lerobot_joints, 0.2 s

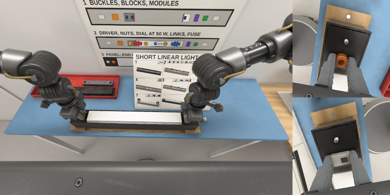R joints 94 26 -115 133 -70 -13 106, 364 -188 948, 0 0 -100, -100 2 0, 29. L joints 97 46 -119 132 -69 -12 81, 376 299 948, 0 0 -100, 100 -3 0, 20. Torso joints 817. Base. Head 0 57. Camera 120 0 1499, 54 0 -84, 0 -100 0
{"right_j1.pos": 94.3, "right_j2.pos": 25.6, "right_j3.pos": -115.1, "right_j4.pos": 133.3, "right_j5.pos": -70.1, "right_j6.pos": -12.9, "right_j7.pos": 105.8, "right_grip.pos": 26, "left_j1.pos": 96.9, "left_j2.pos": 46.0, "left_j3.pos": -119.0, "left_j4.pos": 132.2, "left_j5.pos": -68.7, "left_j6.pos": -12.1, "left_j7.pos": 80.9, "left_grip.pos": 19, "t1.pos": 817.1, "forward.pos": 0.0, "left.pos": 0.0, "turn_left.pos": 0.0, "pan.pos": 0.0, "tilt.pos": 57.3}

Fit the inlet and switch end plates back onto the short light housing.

{"right_j1.pos": 94.2, "right_j2.pos": 25.5, "right_j3.pos": -115.2, "right_j4.pos": 133.2, "right_j5.pos": -70.0, "right_j6.pos": -13.0, "right_j7.pos": 105.8, "right_grip.pos": 37, "left_j1.pos": 96.9, "left_j2.pos": 46.1, "left_j3.pos": -119.0, "left_j4.pos": 132.2, "left_j5.pos": -68.7, "left_j6.pos": -12.1, "left_j7.pos": 81.0, "left_grip.pos": 30, "t1.pos": 817.0, "forward.pos": 0.2, "left.pos": 0.0, "turn_left.pos": 0.0, "pan.pos": 0.0, "tilt.pos": 57.3}
